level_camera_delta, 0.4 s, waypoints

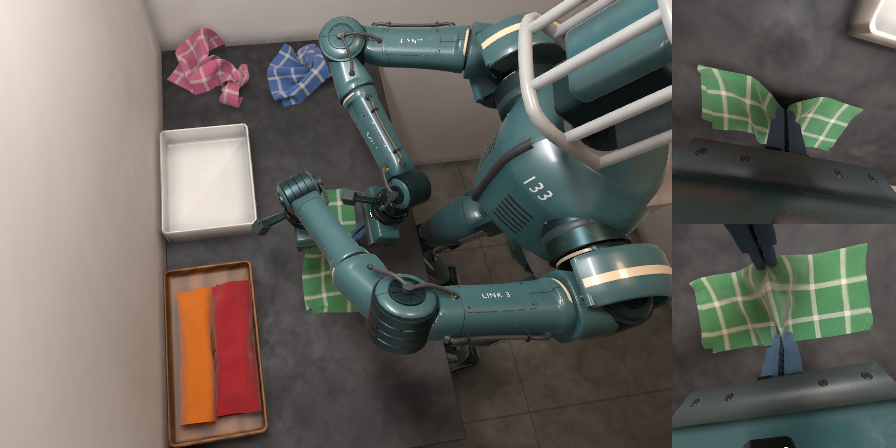R 106 1009 436, -36 93 -4, -15 -2 99, 4. L 6 992 423, 11 99 3, -14 -1 99, 2. Camera 1063, 5 91 42, 100 -6 0

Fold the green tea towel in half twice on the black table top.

R501475501503498496497 L500483500502498497498
